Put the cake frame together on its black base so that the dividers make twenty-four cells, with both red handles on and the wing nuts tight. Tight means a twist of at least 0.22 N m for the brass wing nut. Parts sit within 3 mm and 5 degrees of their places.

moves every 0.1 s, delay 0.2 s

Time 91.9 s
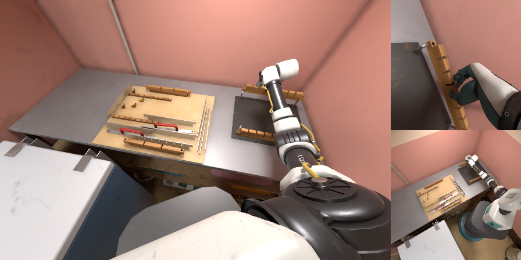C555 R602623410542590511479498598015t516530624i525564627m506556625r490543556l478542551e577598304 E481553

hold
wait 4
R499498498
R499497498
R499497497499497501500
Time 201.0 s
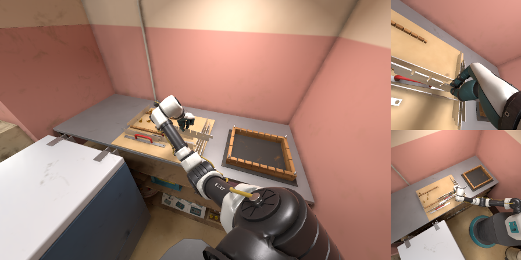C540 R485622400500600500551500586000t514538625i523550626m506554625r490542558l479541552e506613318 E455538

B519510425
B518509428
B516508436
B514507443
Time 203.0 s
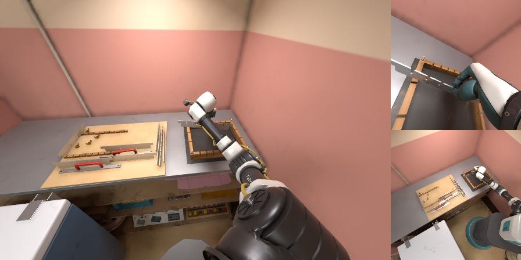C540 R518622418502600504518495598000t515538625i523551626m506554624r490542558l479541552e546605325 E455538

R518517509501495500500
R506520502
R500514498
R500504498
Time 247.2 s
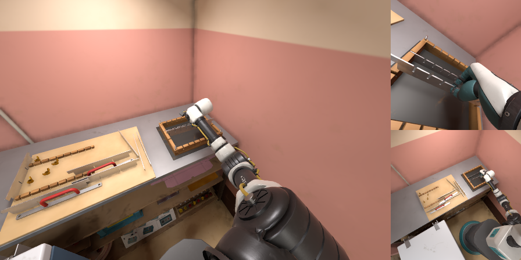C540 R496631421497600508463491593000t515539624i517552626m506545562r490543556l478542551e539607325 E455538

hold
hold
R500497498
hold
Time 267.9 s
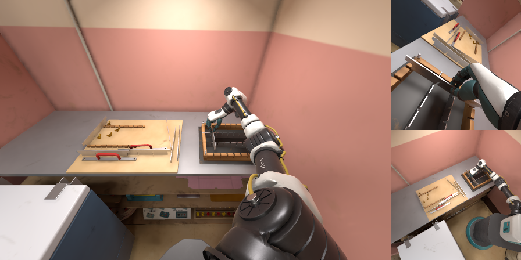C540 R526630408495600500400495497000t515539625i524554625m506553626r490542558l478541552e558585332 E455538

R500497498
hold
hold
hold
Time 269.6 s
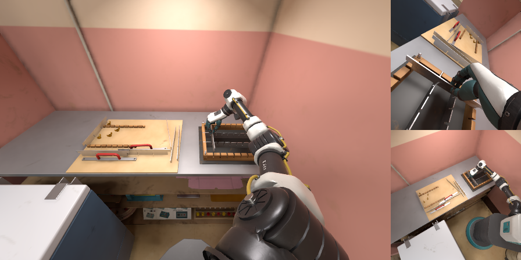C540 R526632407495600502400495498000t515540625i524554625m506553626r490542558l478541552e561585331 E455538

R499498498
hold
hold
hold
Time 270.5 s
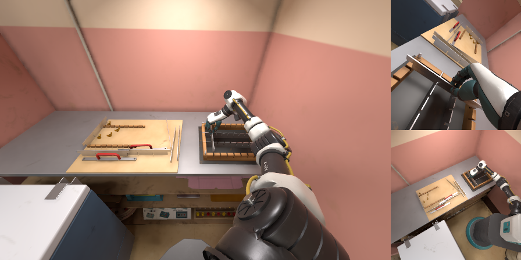C540 R525632407494600503400494498000t515540625i524554625m506553626r490542558l478541552e563585330 E455538

R499500498501499500500
R500501498
R500502498
R500506498
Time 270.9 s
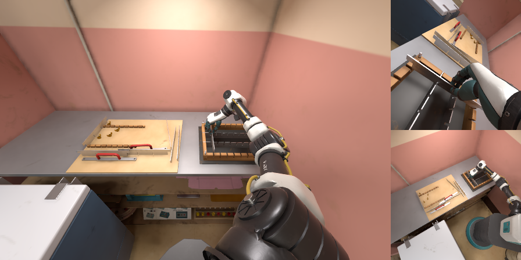C540 R525632407495600503400495496000t515540625i524554625m506553626r490542558l478541552e562586330 E455538

R500507498
R500504497
hold
hold
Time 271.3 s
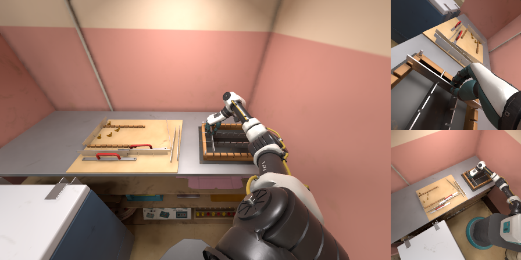C540 R525635407495600503400495496000t515540625i524554625m506553626r490542558l478541552e561587330 E455538

R500497498
hold
hold
hold
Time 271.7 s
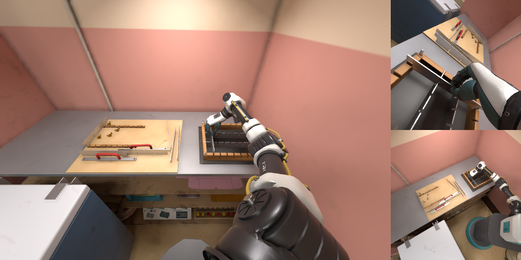C540 R525636407495600504400495496000t515540625i524554625m506553626r490542558l478541552e561587330 E455538

hold
hold
R500500498
R499502499
R499503499
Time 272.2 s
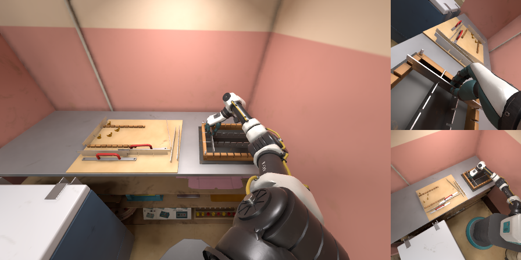C540 R525636407495600503400495496000t515540625i524554625m506553626r490542558l478541552e561587330 E455538

R499503498
R500503497
R501503497500500500500
R501503498
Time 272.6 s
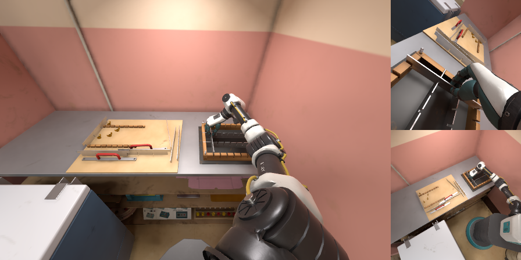C540 R525638407495600503400495496000t515540625i524554625m506553626r490542558l478541552e560588330 E455538

R500503498
R499505498
R499507497
R499508497
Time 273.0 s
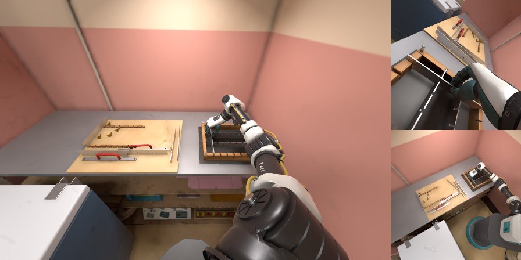C540 R525640407495600503400495496000t515540625i524554625m506553626r490542558l478541552e559589331 E455538

R500507498500500500500
R500504498
hold
hold
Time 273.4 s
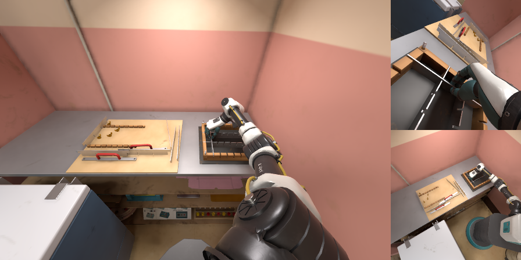C540 R525644407495600503400495496000t515540625i524554625m506553626r490542558l478541552e557590331 E455538

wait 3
Rt501504499i499498500m500497499
Rt500500501i500499500m500499500
Rt500498500i500502500m500502500
Rt500496500i500504500m500505500
Rt500494499i500508500m500508500r500500502l500500502
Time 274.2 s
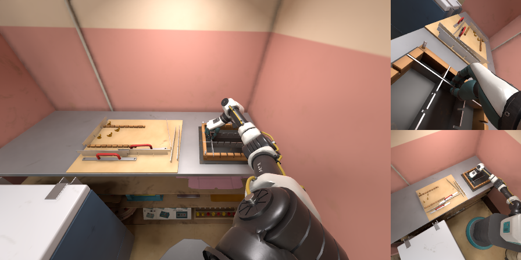C540 R525644407495600503400495496001t515538625i524554625m506553626r490542558l478541552e557590331 E455538

Ri500505500m500506499r500500503
Rt500497499r500498506l501497503
Rl501498504
R500493498l500500503
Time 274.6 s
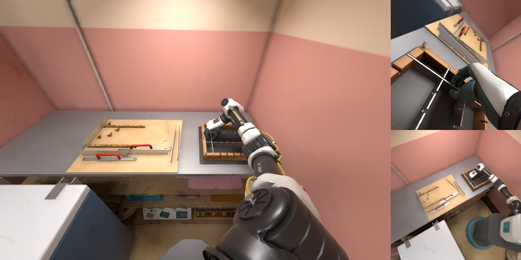C540 R525645407495600503400495496013t515533624i524561625m506561625r490542560l478541554e557590331 E455538

R500485498r500500502l500500503
R500470498r500500502
R500455498
R500456497
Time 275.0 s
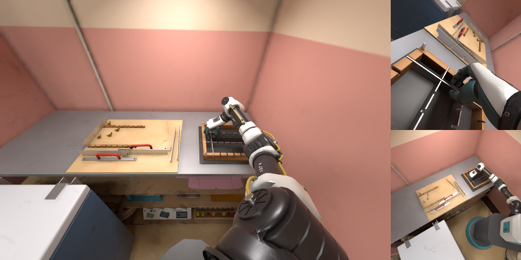C540 R525641407495600503400495496014t515532624i524561625m506561625r490540565l478539559e558590331 E455538

R500474497m500499500
hold
hold
hold
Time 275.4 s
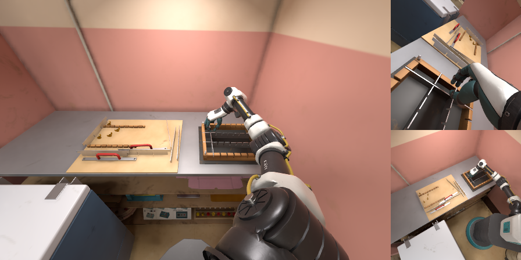C540 R525628407495600503400495496014t515532624i524561625m506561625r490540566l478539559e562584331 E455538

hold
hold
B502499503
R500498498 B508497511
B516494523
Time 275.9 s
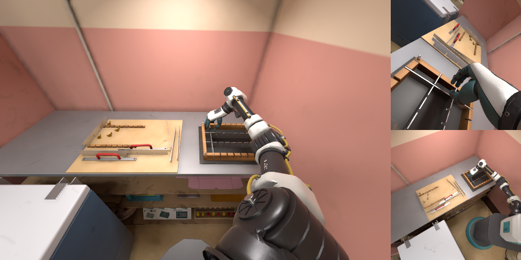C540 R525628407495600503400495496014t515532624i524561625m506560625r490540566l478539559e562584331 E455538

B525492535
B533489546
B539488555
B544487562
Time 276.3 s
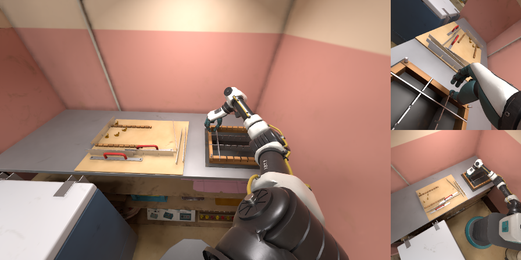C539 R525628408494600503400494496014t515532624i524561625m506560625r490540566l478539559e560585333 E454538

B548486567
B548485567
B548486568
B547486566
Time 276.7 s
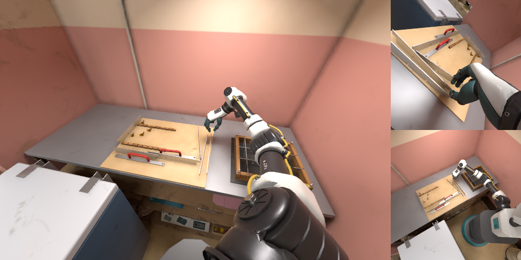C540 R525629407495600503400495496014t515532624i524561625m506560625r490540566l478539559e561584331 E455538

B543487561
B538488554
B530491543
B523493533
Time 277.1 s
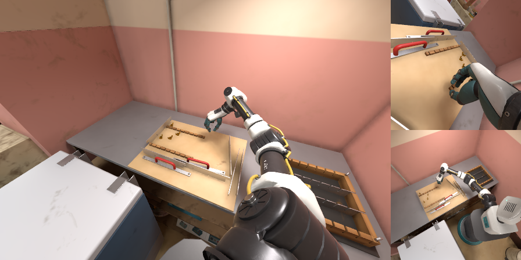C540 R525629407495600503400495496014t515532624i524561625m506560625r490540566l478539559e562584330 E455538

B515495521
hold
hold
hold
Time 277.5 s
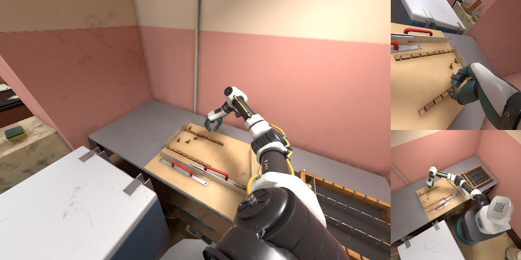C540 R526628406495600503400495496014t515532624i524561625m506560625r490540566l478539559e564584329 E455538

hold
hold
hold
hold
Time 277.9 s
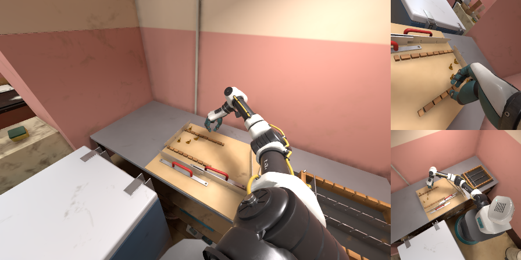C540 R525628407495600503400495496014t515532624i524561625m506560625r490540566l478539559e562584331 E455538

hold
hold
R479498502500506499500
R458498508499512499500
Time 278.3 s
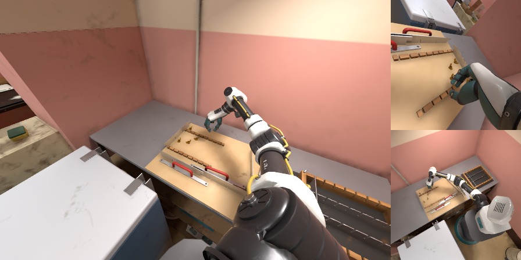C540 R525629407495600503400495496014t515532624i524561625m506560625r490540566l478539559e562584331 E455538

R445498511499516499500
R446498512499516499500
R447498511499516499500
R447498511499516499500
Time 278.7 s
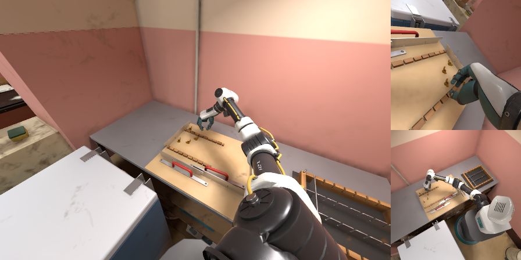C540 R512628410496600502401496510014t515532624i524561625m506560625r490540566l478539559e554589332 E455538

R447498511500515498500
R448499511500515498500
R449501510500515499500
R454505509499514499500
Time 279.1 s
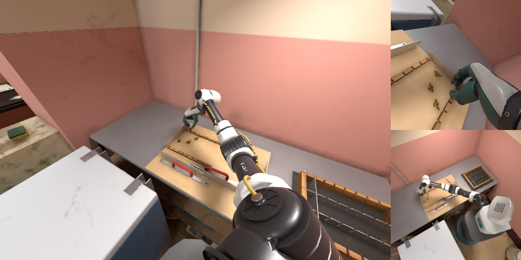C540 R491628415498600501405498531014t515532624i524561625m506560625r490540566l478539559e534595334 E455538

R471515505500509499500
R488523502
R499519499501501500500
hold
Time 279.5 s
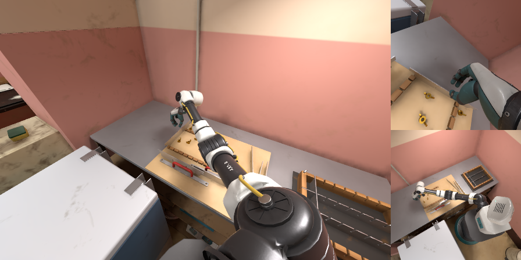C540 R473631420500600499412500548014t515532624i524561625m506560625r490540566l478539559e516594334 E455538

hold
hold
hold
hold
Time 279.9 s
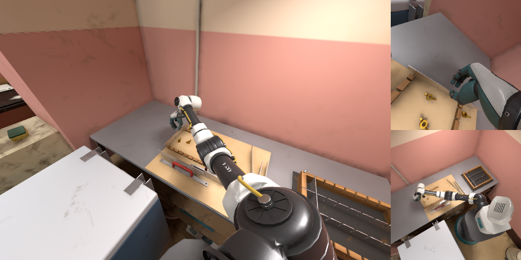C540 R472637420500600500413500549014t515532624i524561625m506560625r490540566l478539559e515595333 E455538

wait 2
R504502502
R507506505
R506505504500501500500
R503500500
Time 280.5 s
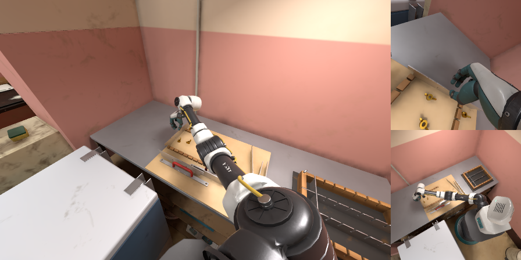C540 R473637420500600500413500549014t515532624i524561625m506560625r490540566l478539559e515594334 E455538

hold
hold
hold
R500499498
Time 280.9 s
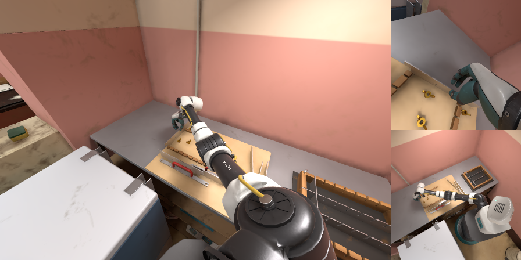C540 R474639422500600500413500550014t515532624i524561625m506560625r490540566l478539559e515593334 E455538

R500504498
R500509498
R500511498
R500510498
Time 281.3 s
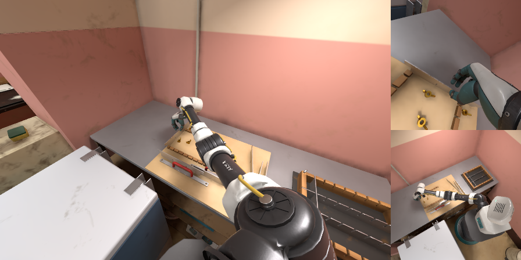C540 R475641422500600500413500550014t515532624i524561625m506560625r490540566l478539559e515593334 E455538

R500506497
hold
hold
Rt500503500i500496500m500496500
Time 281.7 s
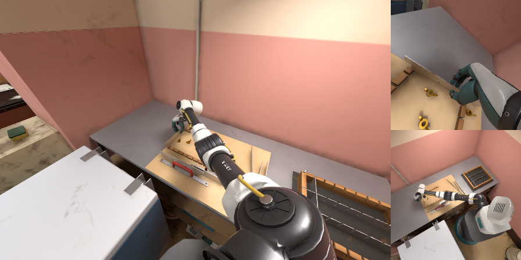C540 R475645422500600500413500550014t515532624i524561625m506560625r490540566l478539559e514593334 E455538

hold
Rt500503500i500495500m500496500
Rt500503500i500495500m500496500
Ri500495500m500496500
Rt500503501i500495500m500496500
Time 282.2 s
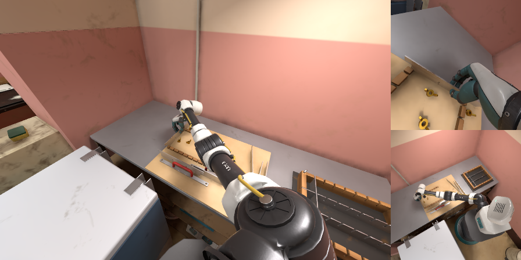C540 R475645422500600500413500550007t515535624i524557625m506557625r490540566l478539559e514593334 E455538

Rt500503501m500496500
Rt500502499i499499499m500499499
Rt501507497i499498498m500498498r500500497l501500498
hold
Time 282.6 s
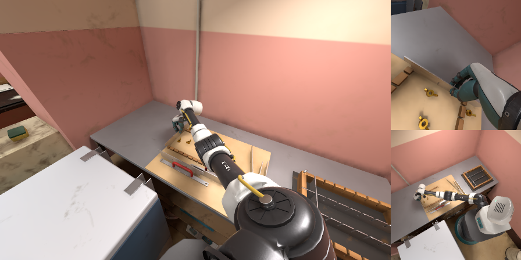C540 R474645422500600500413500550001t515537625i524552626m506552626r490540566l478539559e514593334 E455538

Rt501508498i499495499m500496499r500500497l501500497
Rt500507498r500500497
Rl501500498
Rr500500497l500501498
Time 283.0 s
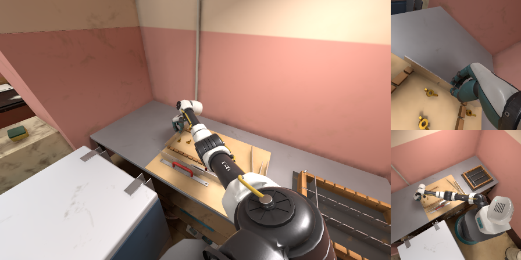C540 R474645422500600500413500550000t515538624i524552625m506553625r490540563l479539557e514593334 E455538

hold
Rt501507498i499496499r500501498l500501498
R500495498
R500489498
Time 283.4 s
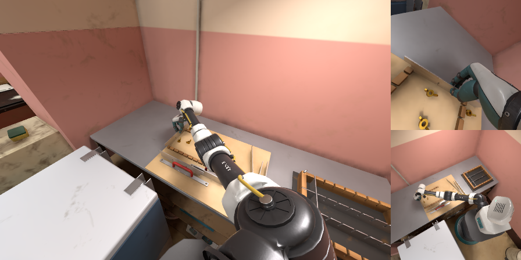C540 R474645422500600500413500550000t515537624i524552626m506552625r490540560l479540554e514593334 E455538

R500482498r500501499l500501499
R501477498
R501471498
R500465498
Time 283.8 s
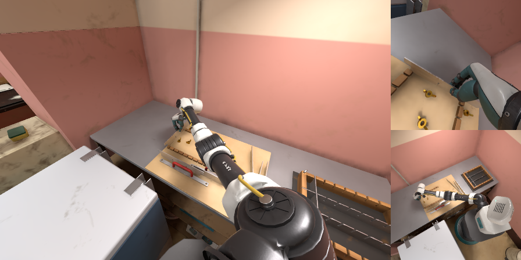C540 R474641422500600500413500550000t515537624i524551626m506552625r490541558l478541553e514593334 E455538

R500461498
R500460498
R500467498
R500482497
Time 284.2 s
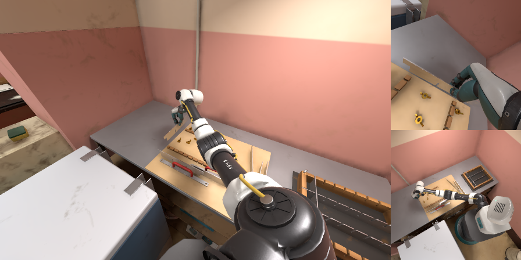C540 R474627422500600500413500550000t515537624i524551626m506552625r490542558l478541552e516591335 E455538

hold
R500498498
hold
hold
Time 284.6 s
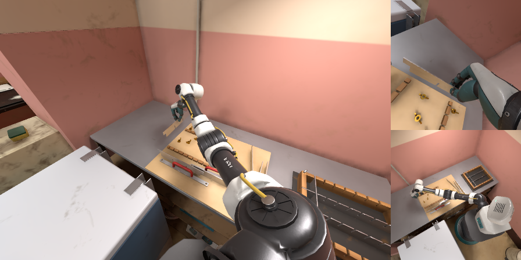C540 R474621422500600500413500550000t515537624i524551626m506552625r490542558l478541552e516589336 E455538

B494501494
B483502482
B471504469
B460505458
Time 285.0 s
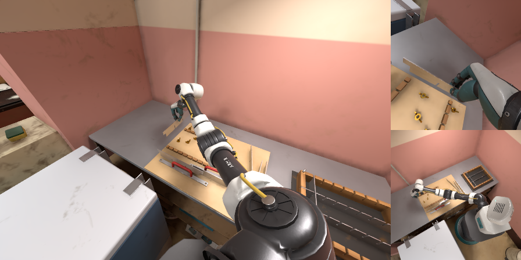C540 R475622421500600500413500550000t515537624i524551626m506552625r490542558l478541552e515589335 E455538

B450507448
B442508440
B438510434
B434511430
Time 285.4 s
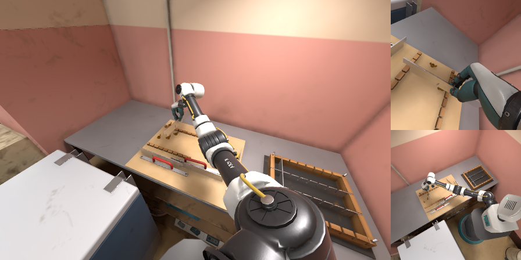C540 R475621421500600500413500550000t515537624i524551626m506552625r490542558l478541552e513590337 E455538

B435511430
B436510433
B440510436
B447508443
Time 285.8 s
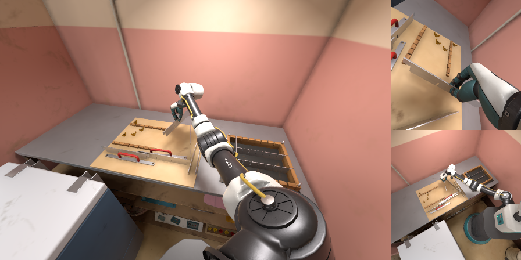C540 R474621422500600500413500550000t515537624i524551626m506552625r490542558l478541552e515589336 E455538

R499498499 B456507452
B465505463
B476503475
B488501487
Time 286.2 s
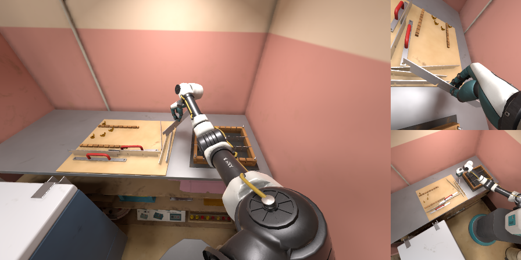C539 R474621422499600500413499550000t515537624i524551626m506552625r490542558l478541552e511589339 E454538

hold
hold
hold
hold
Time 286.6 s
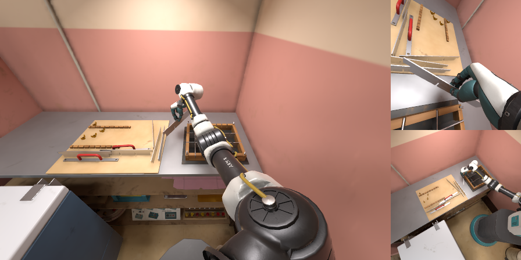C540 R474621422500600500413500550000t515537624i524551626m506552625r490542558l478541552e514589337 E454538

hold
hold
hold
hold
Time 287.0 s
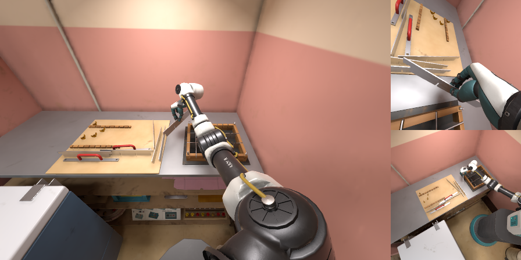C540 R475621422500600500413500550000t515537624i524551626m506552625r490542558l478541552e516589336 E455538

hold
hold
R519497490500492501500
R537497483500485502500
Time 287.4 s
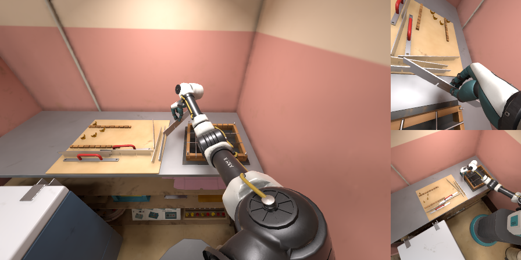C540 R474622422500600500413500550000t515537624i524551626m506552625r490542558l478541552e516589336 E455538

R549497480500481503500
R548497479500481504500
R548497478499480503500
R546499479499481503500
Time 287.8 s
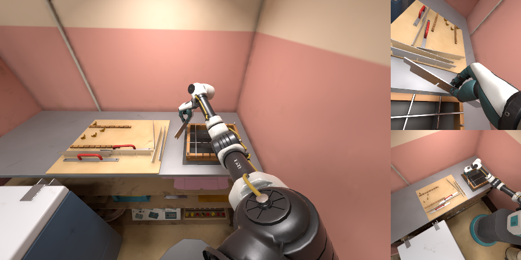C540 R488621416497600500405497531000t515537624i524551626m506552625r490542558l478541552e529592336 E455538

R542503481499482503500
R537509483499485502500
R523517488499490501500
R510521493t501508498i499498499m500498499r500501499
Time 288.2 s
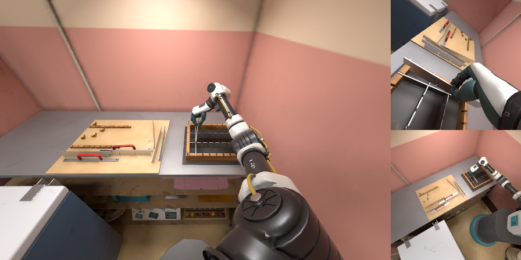C540 R505623409493600498400493506000t515537624i524551626m506552625r490542558l478541552e547589335 E455538

R501515497
hold
hold
hold
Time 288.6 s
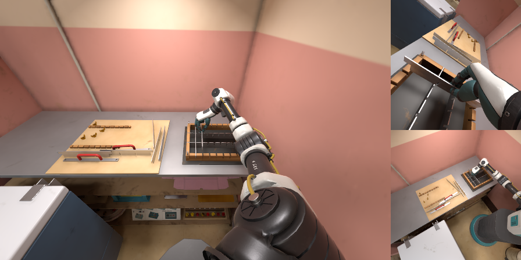C540 R510630407493600497400493500000t515538624i524552626m507552626r490542557l478541552e550590333 E455538

hold
hold
hold
hold
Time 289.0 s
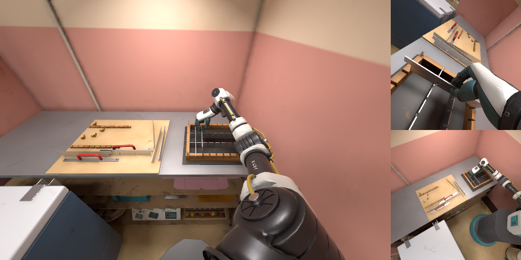C540 R510630407493600497400493500000t515538624i524552626m507552626r490543557l478541552e550590333 E455538

R501500496501499502500
R502503495502499503500
R503505495502499502500
R502505496502499502500
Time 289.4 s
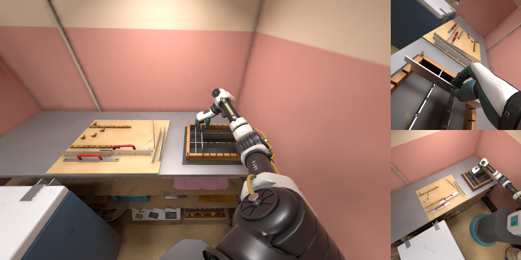C540 R510631407492600497400492499000t515538624i524552626m507552626r490543557l478541552e551590333 E455538

hold
hold
R500497498
hold
